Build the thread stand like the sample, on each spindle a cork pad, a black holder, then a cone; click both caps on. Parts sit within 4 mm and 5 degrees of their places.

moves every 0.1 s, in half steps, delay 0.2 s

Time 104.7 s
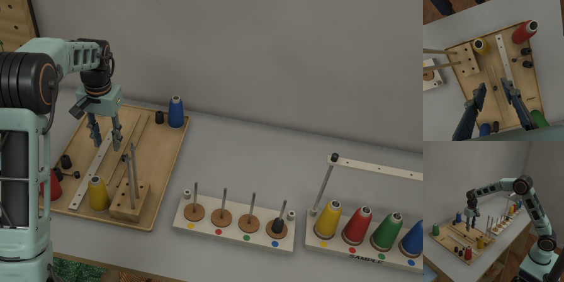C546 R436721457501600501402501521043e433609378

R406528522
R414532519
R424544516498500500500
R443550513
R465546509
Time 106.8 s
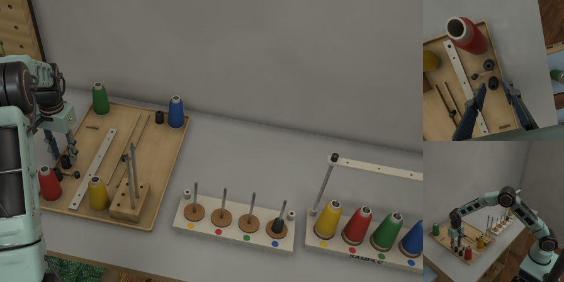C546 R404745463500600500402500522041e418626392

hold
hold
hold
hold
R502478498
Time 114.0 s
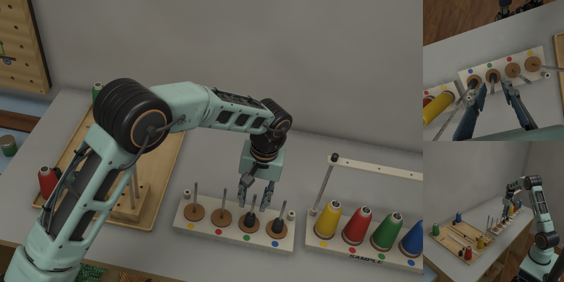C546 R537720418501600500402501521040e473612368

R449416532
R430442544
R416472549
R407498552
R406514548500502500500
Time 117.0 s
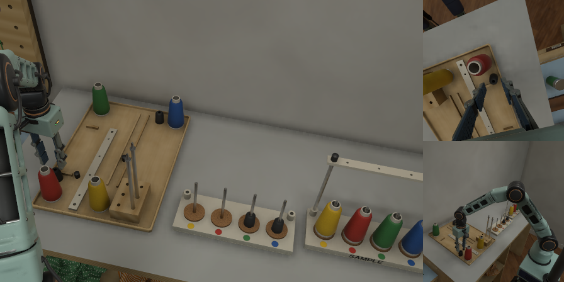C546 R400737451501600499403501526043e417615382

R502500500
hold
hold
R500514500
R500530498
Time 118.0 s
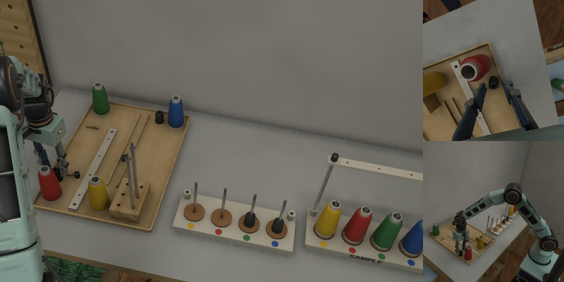C546 R401745451500600500403501526043e416619385

R500500500500500500460
R500500500500500500460
R500500500500500500460
hold
hold
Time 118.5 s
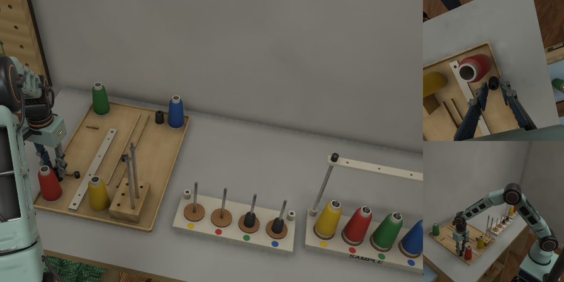C546 R401745451500600500403500526026e416619385

hold
hold
hold
R502478500
R506454501
R528438498
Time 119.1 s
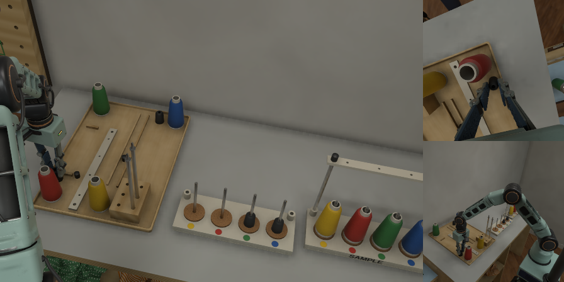C546 R401745451500600500403500526025e416619385

R553434494
R573442492
R583456493
R593466494
R597470492
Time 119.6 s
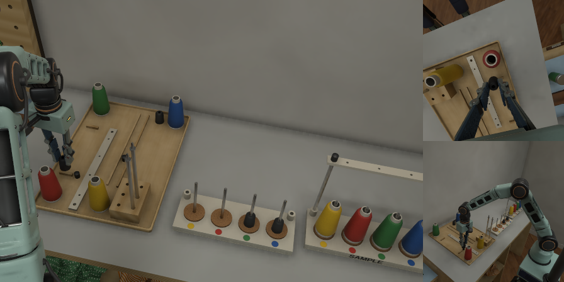C546 R411730450500600500403500526025e422611378

R601470491
R603470493
R605470493500502500500
R605470493
R603470491
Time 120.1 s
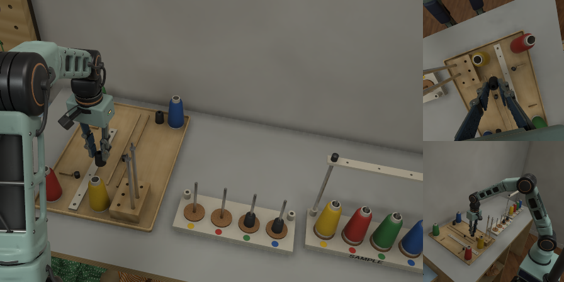C546 R438721448500600500403500526025e433606373

R601472491
R603470489
R606468485
R600470480
R598470476
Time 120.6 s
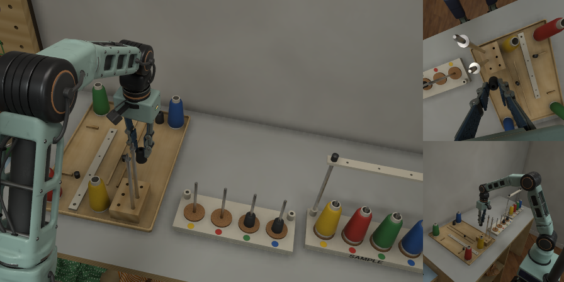C546 R467713446500600500404500526025e444604370

R599470470
R599470464
R596472460
R592472458
R578476460
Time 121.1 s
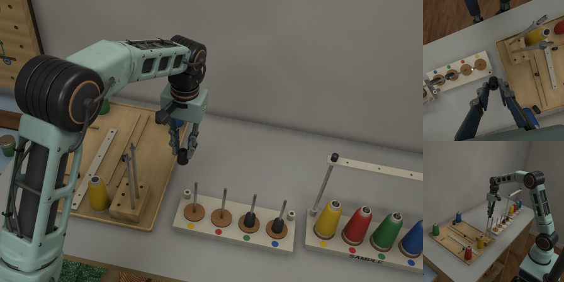C546 R494704439500600500404500526025e453604367

R565480463
R555486467
R549492470
R538504477
R525512486
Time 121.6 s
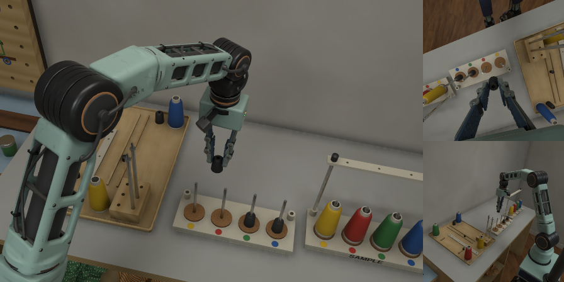C546 R515698428500600500404500526025e460604364

R513512493
hold
hold
hold
R495506490
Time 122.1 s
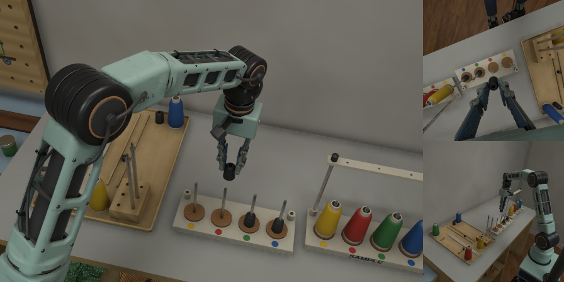C546 R521700425501600500404501526025e463605363

R492514479
R492522481
R495528488
R499528494
R500524498
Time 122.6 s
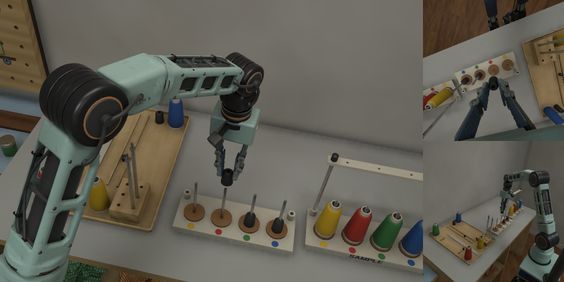C546 R520702421501600500404501526025e462604362

R500516500
R500512500
R500508500
hold
hold
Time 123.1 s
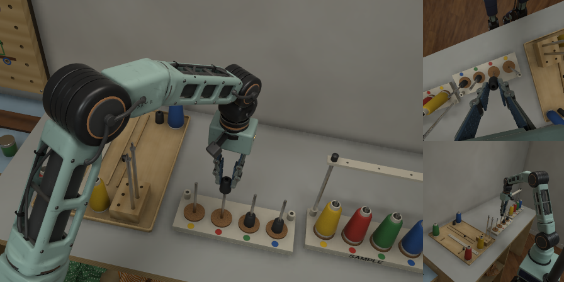C546 R519708421501600500404501526025e462604363

hold
R500520500
R500540500
R500556500
R500560502
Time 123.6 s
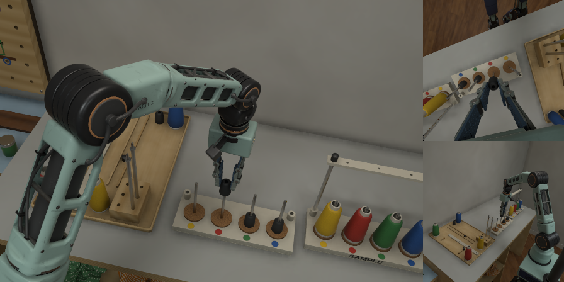C546 R519712421501600500404501526025e463605363

R500574500
R500580500
R500572500
R500558500
R500538500
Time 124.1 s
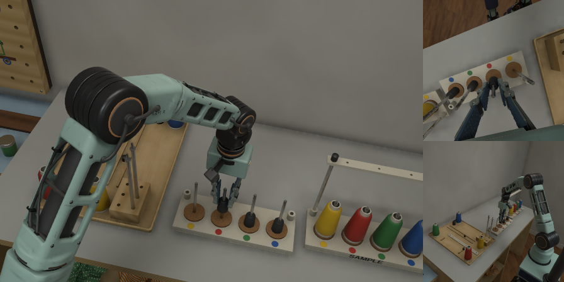C546 R519733421500600499404501526025e468612371

R500526500500500500515
R500514500
hold
hold
hold
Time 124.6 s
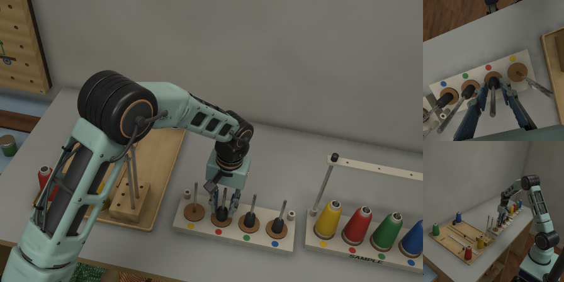C546 R520739421501600499404501526039e470614373

hold
R500476500
R500450502e481482488
R501424516504504500500
R505414537506508499500
R511426565510514497500
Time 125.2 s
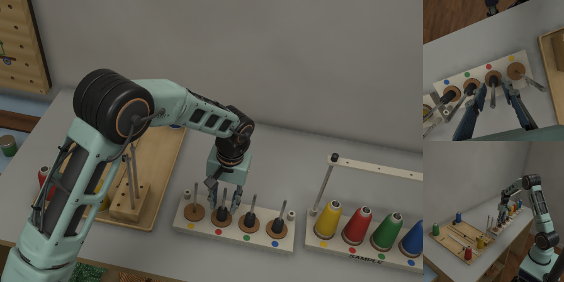C546 R520734421501600500404501526040e468612372

R510452591514518495500
R511478607517520493500
R509494611517522491500
R495502612519524490500
R477504608519526488500
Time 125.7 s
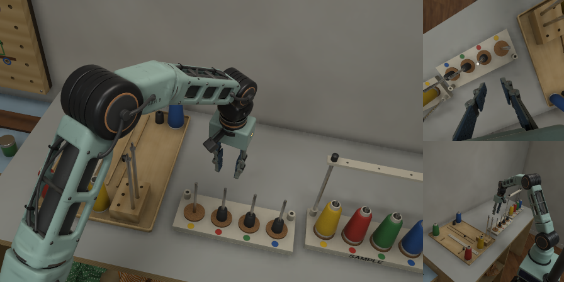C546 R521717440505599510408500539040e465612373

R459502607521526488500
R445504600519524486500
R436504591519524486500
R429504582517524485503
R423502580515524485500
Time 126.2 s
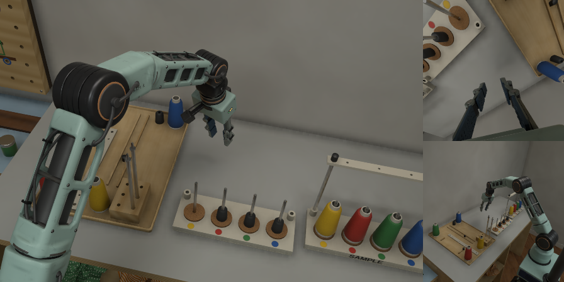C546 R513718469518595524420500560040e456618384

R421502576513522485500
R417502575515522485500
R420504571513522483500
R419508573511522483500
R419514575511522483500
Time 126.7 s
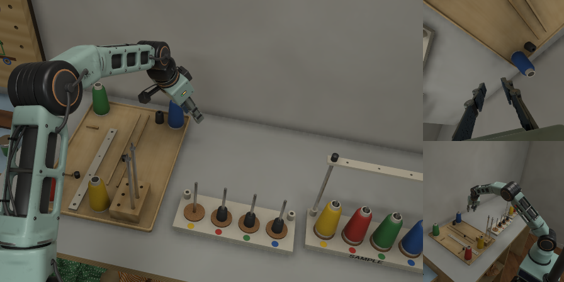C546 R492718491536588531435500576043e433626394

R424526572511522483500
R428538566511520485500
R441556553509516487500
R459566539507512491500
R478556522
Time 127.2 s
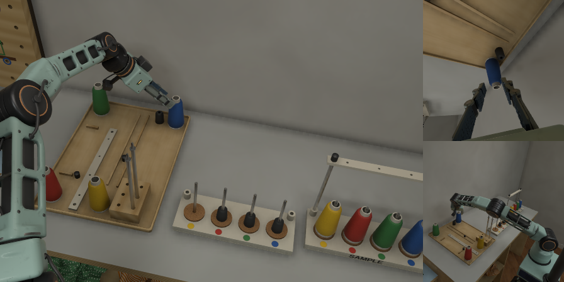C546 R470724510555578530452501587043e415650405

R493540509502502498500
R500520502
hold
hold
hold
